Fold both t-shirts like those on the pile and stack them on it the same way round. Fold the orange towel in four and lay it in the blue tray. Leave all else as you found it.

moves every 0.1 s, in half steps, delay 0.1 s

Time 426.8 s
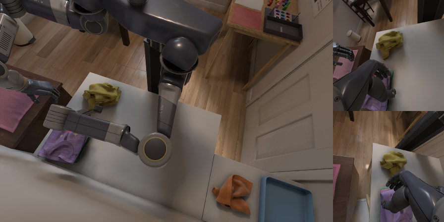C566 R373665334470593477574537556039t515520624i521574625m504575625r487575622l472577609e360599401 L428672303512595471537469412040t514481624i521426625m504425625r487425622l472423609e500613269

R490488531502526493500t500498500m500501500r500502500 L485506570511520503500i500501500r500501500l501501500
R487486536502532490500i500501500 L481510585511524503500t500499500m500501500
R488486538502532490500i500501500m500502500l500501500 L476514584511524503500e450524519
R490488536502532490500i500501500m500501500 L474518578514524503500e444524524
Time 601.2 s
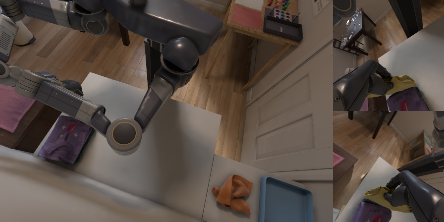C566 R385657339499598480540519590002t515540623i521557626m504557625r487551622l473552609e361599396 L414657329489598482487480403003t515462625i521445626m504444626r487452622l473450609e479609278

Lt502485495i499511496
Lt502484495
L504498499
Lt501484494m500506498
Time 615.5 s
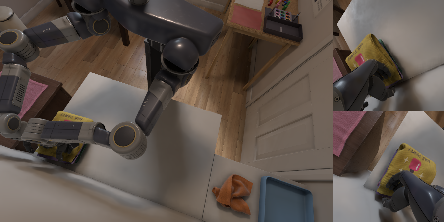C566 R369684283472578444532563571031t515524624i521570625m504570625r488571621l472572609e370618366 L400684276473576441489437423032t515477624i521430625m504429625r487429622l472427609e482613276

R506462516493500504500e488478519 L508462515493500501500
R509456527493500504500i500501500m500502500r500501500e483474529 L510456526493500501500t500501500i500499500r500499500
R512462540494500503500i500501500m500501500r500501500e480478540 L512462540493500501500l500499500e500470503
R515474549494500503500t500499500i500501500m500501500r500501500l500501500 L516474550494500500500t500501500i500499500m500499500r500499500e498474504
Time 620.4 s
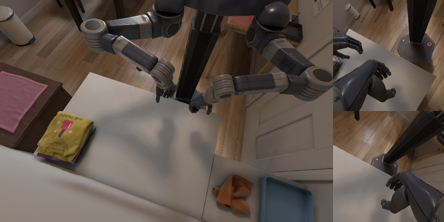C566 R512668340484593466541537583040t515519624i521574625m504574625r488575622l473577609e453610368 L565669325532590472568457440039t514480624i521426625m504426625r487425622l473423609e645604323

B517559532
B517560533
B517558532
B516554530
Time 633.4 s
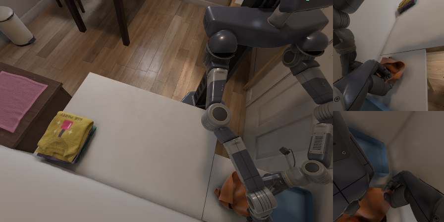C566 R604690218497600504563505423004t516539622i521557624m504560625r488555621l473557609e555635306 L615689249492600497593509536003t516459622i521440625m504440624r487445622l473443609e693641318

R477448513503496503500 L493450534497498508500e532478509
R480448513 L496450531498498507500e528480510
R480448513501498501500 L496450528498498507500
R482448513504498502500 L493448528497498508500
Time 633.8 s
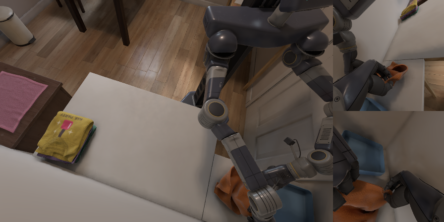C566 R599679220495600505565507424004t516539622i521557624m504560625r488555621l473557609e551629307 L614679255486599494591515538003t516459622i521440625m504440625r487445622l473443609e700635320

R482448513504498502500 L493448528497498508500
R485448513503498503500 L495448527497498508500
R484448515503498503500 L495448527497498508500
R484446515e501468504 L495446527497498508500e518478508
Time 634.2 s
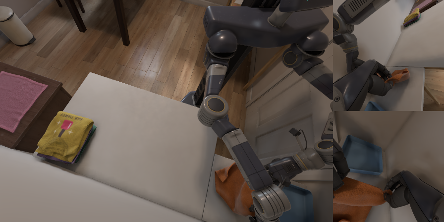C566 R595667223493600507566510425004t516539622i521557624m504560625r488555621l473557609e550623308 L612667261480598491590521539003t516458622i521440625m504440625r487445622l473443609e705632322

R484446515503498503500 L495448527497498508500m501504499e518478511
R484448515503498503500 L495448527497498508500e512478508
R487448515503498503500 L496448528497500508500i500508498e514482509
R484448515 L497446527497500508500
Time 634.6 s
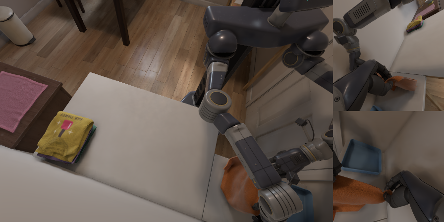C566 R592656225492599509567513426004t518539622i521557624m504560625r488555621l473557609e550616309 L610656266475596488588528539003t516458622i521440625m504440625r487444622l473443609e709626325

R490458512501500501500 L498458521498498507500r500502499
R493480507 Lm500505498
L498496504l500501500
hold
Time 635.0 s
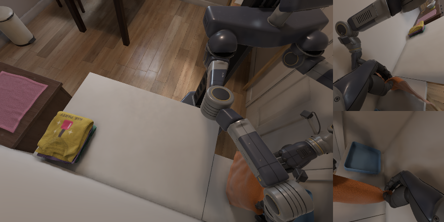C566 R591650227491599510567513427004t519539622i521557624m504560625r488555621l473557609e550614310 L610650268472595487586531540003t516459622i521441626m504439626r487444622l473444609e711625326

hold
R500500503500500500500
R498498504 L501498504
R499488501e509490498 L503488503e499488499
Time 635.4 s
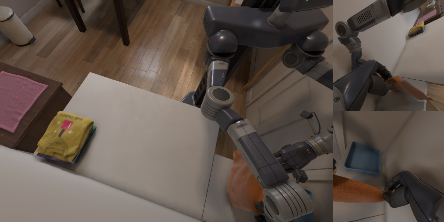C566 R591650227491599510567514427004t519539622i521557624m504560625r488555621l473557609e550614310 L609650268472595487586531540003t516459622i521441626m504439626r487444622l473444609e710624326

R499470501e509472498 L501472501e499470499
R500456503e511462498 L500456503e496460498
R500454503e516464496 L501452504e494464497
R499462501e513470496 L501460504e497468497
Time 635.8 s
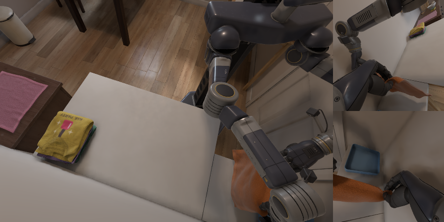C566 R591642227491599511567514427004t519539622i521557624m504560625r488555621l473557609e551606310 L610642268472595487586531540003t516459622i521441626m504439626r487445622l473444609e710617326

R499468501e507470496 L501468501e497470497
R499468501e507470496 L501468501e497470497
R499466501e507468496 L500466503e497468497
R499466501e507468496 L500466503e497466497
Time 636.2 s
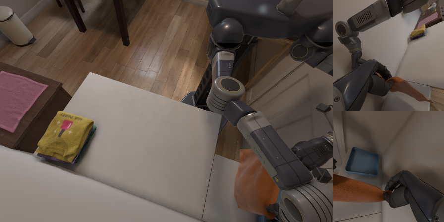C566 R591634227491599511567514427004t519539622i521557624m504560625r488555621l473557609e551599310 L610634268472595487586531540003t516459622i521441626m504439626r487445622l473444609e710609326

R499474501e502470496 L501472504e497468497
R500488503e500482497 Le500482497
L500500503
hold
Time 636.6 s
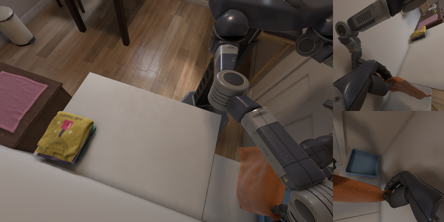C566 R591630227491599510567514427004t519539622i521557624m504560625r488555621l473557609e550594310 L610630268472595487586531540003t516459622i521441626m504439626r487445622l473444609e711604326

hold
hold
L501498504
hold
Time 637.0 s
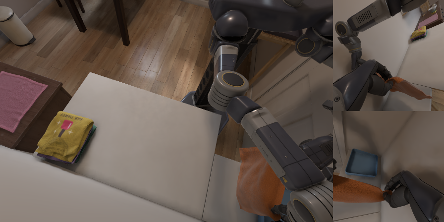C566 R591631227491599510567514427004t519539622i521557624m504560625r488555621l473557609e550594310 L610630268472595487586531540003t516459622i521441626m504439626r487445622l473444609e711604326

hold
R499500501
hold
hold
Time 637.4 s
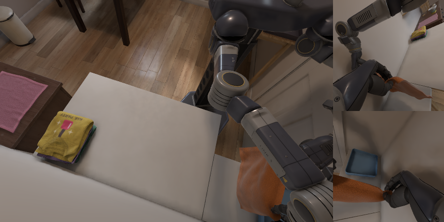C566 R591630227491599511567514427004t519539622i521557624m504560625r488555621l473557609e550594310 L610630268472595487586531540003t516459622i521441626m504439626r487445622l473444609e711604326

hold
hold
hold
hold
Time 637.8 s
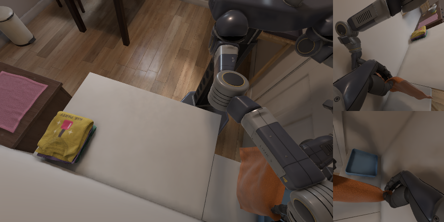C566 R591630227491599511567514427004t519539622i521557624m504560625r488555621l473557609e550594310 L610630268472595487586531540003t516459622i521441626m504439626r487445622l473444609e711604326

hold
hold
hold
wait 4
B499498499
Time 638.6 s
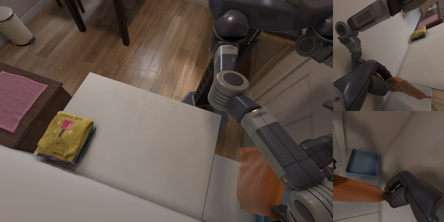C566 R591630227491599510567514427004t519539622i521557624m504560625r488555621l473557609e550594310 L610630268472595487586531540003t516459622i521441626m504439626r487445622l473444609e711604326

B496491497
B492480494
B487469490
B483460487
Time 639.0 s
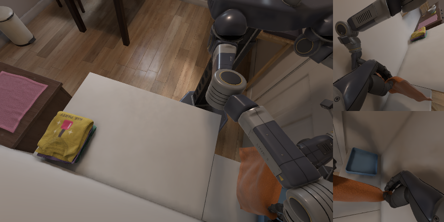C566 R584630229491599511566514426004t519539622i521557624m504560625r488555621l473557609e540594313 L604630270471595488587532539003t516459622i521441626m504439626r487445622l473444609e701604327

B480453485
B477447483
B475443481
B474441480
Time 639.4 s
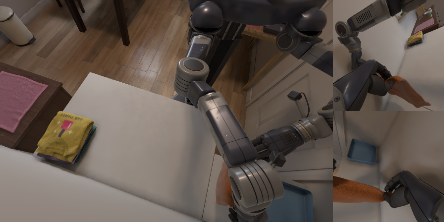C566 R552630238492599511562514423004t519539622i521557624m504560625r488555621l473557609e513594325 L573630278471595489589531534003t516459622i521441626m504439626r487445622l473444609e674604331

B474440480
B474441481
B475444482
B478449483
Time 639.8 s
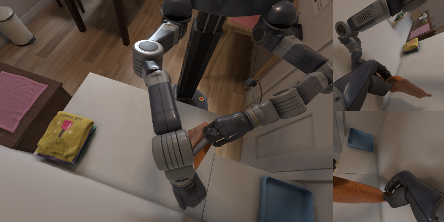C566 R515630252493599511558514419004t519539622i521557624m504560625r488555621l473557609e482594341 L539630291471595491591531529003t516459622i521441626m504439626r487445622l473444609e643604337

B481456485
B484464488
B488472491
B493482494
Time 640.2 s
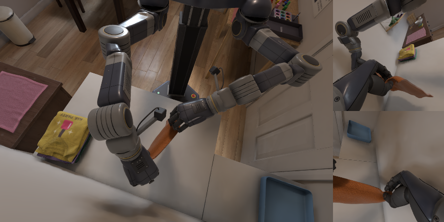C566 R489630263493599512554513417004t518539622i521557624m504560625r488555621l473557609e462594352 L515630301470595492592531525003t516459622i521441626m504439626r487445622l473444609e623604342

B497492498
hold
hold
hold
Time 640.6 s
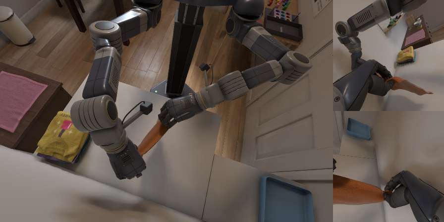C566 R486630264493599512554514417004t518539622i521557624m504560625r488555621l473557609e460594353 L511630302470595492592531524003t516459622i521441626m504439626r487445622l473444609e621604342

hold
hold
R498498504500500500500 L498498504
R503500503
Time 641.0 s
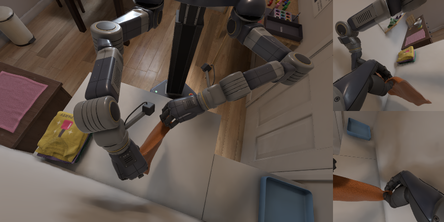C566 R485630265493599512554514417004t518539622i521557624m504560625r488555621l473557609e460594353 L511630302470595492592531524003t516459622i521441626m504439626r487445622l473444609e621604342

R507502505 L506500503
R525508515500498500500 L520506517500498500500
R544512527499494499500 L537512531501494499500
R554512535497494500500 L546514539501494499500
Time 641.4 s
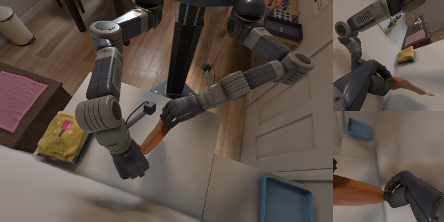C566 R489632266493599512555514418004t518539622i521557624m504560625r488555621l473557609e457594354 L514631304470595492592531526003t516459622i521441626m504440626r487445621l473444609e625604344

R556512535497494500500 L548512540500494497500
R557512532500494500500e493500504 L546512539500494497500e548490532
R557514532500494500500e497498503 L545514537501494499500e548488532
R557514532499494499500e497498503 L545514537501494499500
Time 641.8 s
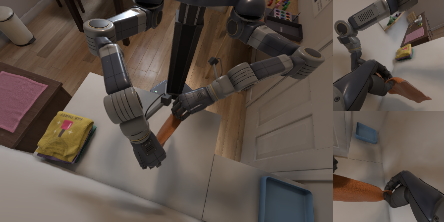C566 R501634273492599511559513420004t518539622i521557624m504560625r488555621l473557609e454594356 L524634312472596491591530530003t516459622i521441626m504440626r487445621l473444609e636602351

R555514534499494499500 L545514537500494497500
R554512532499494499500 L545514537500494497500
R554512532500494500500 L544512539501494499500
R555514534500492500500 L544512539501494499500
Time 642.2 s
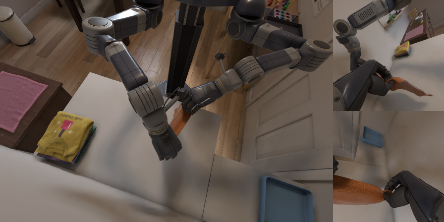C566 R513638280493599510562512423004t518539622i521557624m504560625r488555621l473557609e453594356 L534638320474596490589528535003t516459622i521441626m504440625r487446621l473444609e646601359

R555514534499492499500 L545514537501494499500e539524537
R554514532499494499500 L545514537500494497500e537530537
R554514532500494500500 L544512539500494497500e535520541
R554512532499494499500 L544512539503494497500e535506547
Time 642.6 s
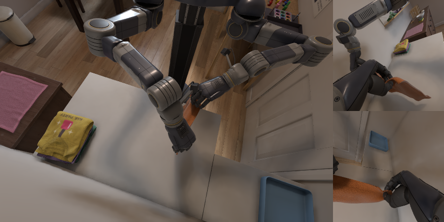C566 R525641287492599509566512426004t518540622i521557624m504560625r488555621l473557609e455594355 L544641328475596489588527539003t516459622i521441626m504440625r487446621l473444609e654605369

R554512532499494499500 L544514539503494497500
R552512534500494500500e522496491 L544514539500494497500
R554514532500494500500e524492491 L544514539500494497500
R554512532497494500500 L544514539501494499500
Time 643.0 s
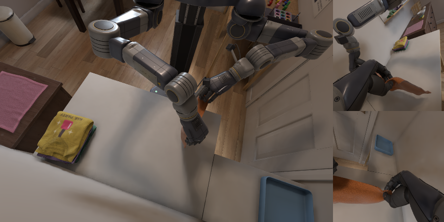C566 R537644294492599509569511429004t519540622i521557624m504559625r488555621l473557609e460593353 L553644336477597488586526543003t516459622i521441626m504440625r487445621l473444609e662607382

R554512532497494500500 L544514539501494499500
R552514534499492499500 L542512537500494497500
R548512529 L539512534500494497500
R527506518500496500500 L524508524
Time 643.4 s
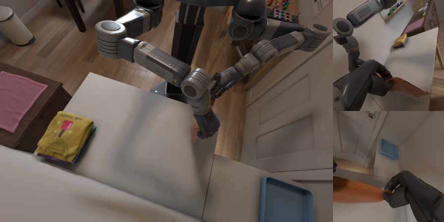C566 R549647301492599507573510433004t519540622i521557624m504559625r488555621l473557609e465594351 L563647344479597488585525547003t516459622i521441625m504440625r487445621l473444609e667611397

R507502507 L507502510501500499500
hold
hold
hold
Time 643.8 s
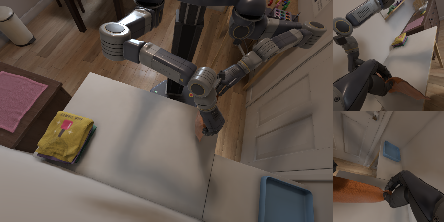C566 R552648302492599507574511433004t519540622i521557624m504559625r488555621l473557609e466594351 L565648345479597488584524548003t516459622i521441625m504440625r487445621l473444609e667612398

R499496501
hold
hold
hold
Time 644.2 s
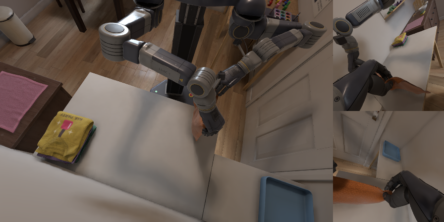C566 R552648302492599507574511433004t519540622i521557624m504559625r488555621l473557609e466594351 L565648346479597488584524548003t516459622i521441625m504440625r487445621l473444609e667612398

hold
hold
hold
hold
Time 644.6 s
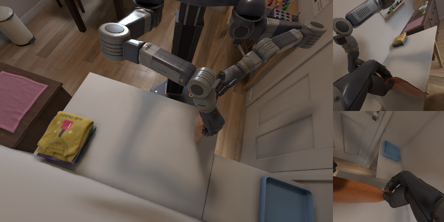C566 R552648302492599507574511433004t519540622i521557624m504559625r488555621l473557609e466594351 L565648345479597488584524548003t516459622i521441625m504440625r487445621l473444609e667612398

hold
hold
hold
hold
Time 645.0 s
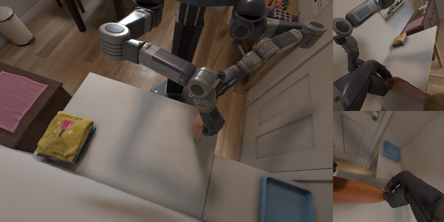C566 R552648302492599507574511433004t519540622i521557624m504559625r488555621l473557609e466594351 L565648345479597488584524548003t516459622i521441625m504440625r487445621l473444609e667612398

hold
hold
hold
hold
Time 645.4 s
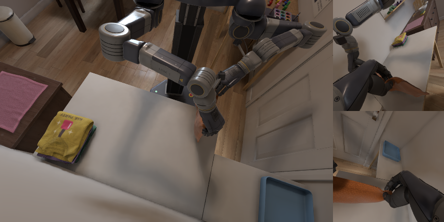C566 R552648302492599507574511433004t519540622i521557624m504559625r488555621l473557609e466594351 L565648345479597488584524548003t516459622i521441625m504440625r487445621l473444609e667612398

hold
hold
hold
hold
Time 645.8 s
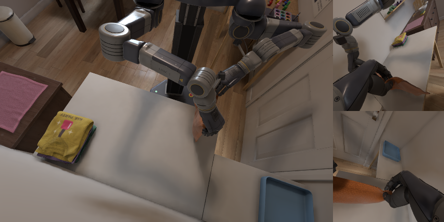C566 R552648302492599507574511433004t519540622i521557624m504559625r488555621l473557609e466594351 L565648345479597488584524548003t516459622i521441625m504440625r487445621l473444609e667612398

hold
hold
hold
hold
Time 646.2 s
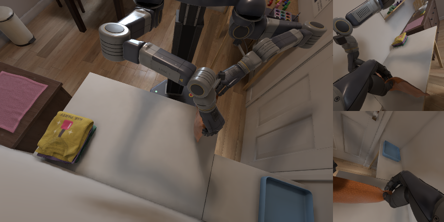C566 R552648302492599507574511433004t519540622i521557624m504559625r488555621l473557609e466594351 L565648345479597488584524548003t516459622i521441625m504440625r487445621l473444609e667612398

hold
hold
hold
hold
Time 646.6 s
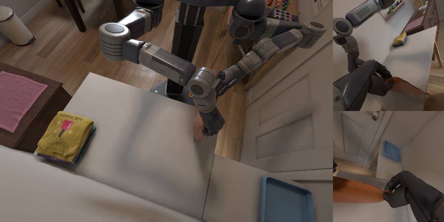C566 R552648302492599507574511433004t519540622i521557624m504559625r488555621l473557609e466594351 L565648345479597488584524548003t516459622i521441625m504440625r487445621l473444609e667612398

hold
hold
R496502501 L497500503
R492514500 L493514501e498494491
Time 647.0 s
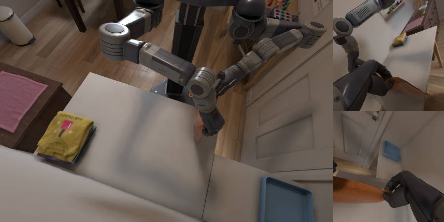C566 R552648302492599507574511433004t519540622i521557624m504559625r488555621l473557609e466594351 L565648345479597488584524548003t516459622i521441625m504440625r487445621l473444609e667612398

R485528498e490510501 L486528499
R477532499 L480532502
R474530502 L474528504
R469522507 L468522510
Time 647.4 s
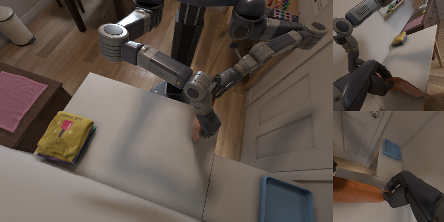C566 R548654301492599507574511433004t519540622i521557624m504559625r488555621l473557609e463597351 L562654345479597488584524548003t516459622i521441625m504440625r487445621l473444609e666611394

R464514511 L464516514
R462510515 L462510515
R462510515e467500517 L461508517
R461508514 L461508517
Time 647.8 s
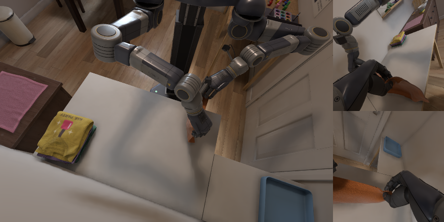C566 R541657304492599507574510433004t519540622i521557624m504559625r488555621l473557609e455597354 L555657347480597488584524548003t516459622i521441625m504440625r487445621l473444609e663611384

R461508514 L461510517
R461510514 L461510517
R462510515 L462510515
R462510515 L464510517
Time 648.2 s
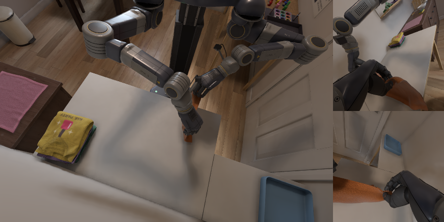C566 R533659306492599507574510433004t519540622i521557624m504559625r488555621l473557609e448599358 L547659349480597488584524548003t516459622i521441625m504440625r487445621l473444609e657615372

R464512514e469504520 L462512518
R464512514e472502520 L462514518
R464514514e472506520 L462514515
R465518513e474512519 L465518515
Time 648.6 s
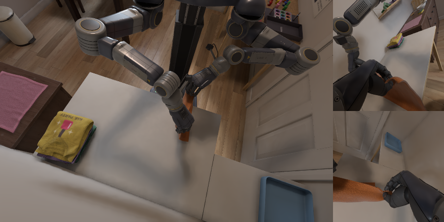C566 R525662309492599507574510433004t519540622i521557624m504559625r488555621l473557609e442599362 L539662352480597488584524548003t516459622i521441625m504440625r487445621l473444609e649622362

R467520511499500499500e472516520 L467520514501500499500
R470524511e476512519 L470522514
R473526511e479516516 L471526513500500497500
R478530509499500499500e484520512 L478530512502500496500
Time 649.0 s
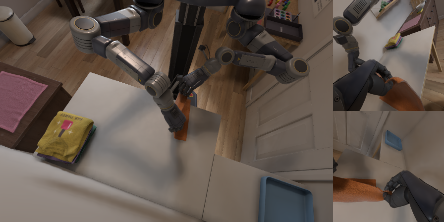C566 R519667311493600506574510433004t519540622i521557624m504559625r488555621l473557609e437602366 L533667354481597489585523548003t516459622i521441625m504440625r487445621l473444609e641628355

R484532506 L484534509503500494500
R494534503499500499500 L494536505504500496500
R503538500499500499500 L503538503503500494500
R511536498497500500500 L510538499503500494500e505508506
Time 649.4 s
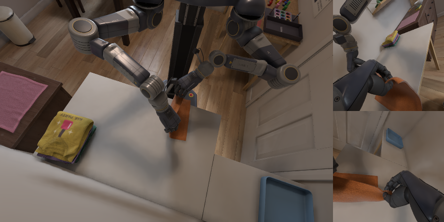C566 R516675312494600506574508433004t519540622i521557624m504559625r488555621l473557609e435607367 L530674355484598491585518549003t516459622i521441625m504440625r487445621l473444609e638632354

R514532498497500500500 L511534501e508502509
R510520499 L508520500501500499500e507502507
R503506500499500499500 L503506503501500499500
L501500504t501491497
